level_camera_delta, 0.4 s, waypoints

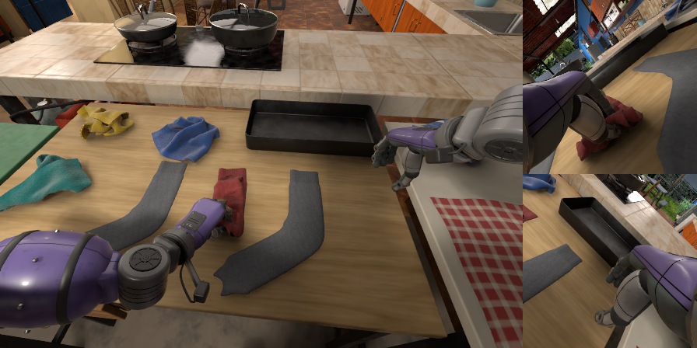R 260 352 312, 0 100 0, -19 0 98, 50, tips 15 15 124, 21 79 125, 4 80 125, -13 80 122. L -88 481 271, 18 89 41, -35 45 -82, 12, tips 16 -32 125, 21 -58 126, 4 -59 125, -12 -54 122. Base. Head 0 49. Camera 1305, 0 75 66, 100 0 0

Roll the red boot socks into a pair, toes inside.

R500500500500500500499t500500500i500500500m500500500r500500500 L500498501490500504496t499498499i500502500m500501499r500502500 E500500
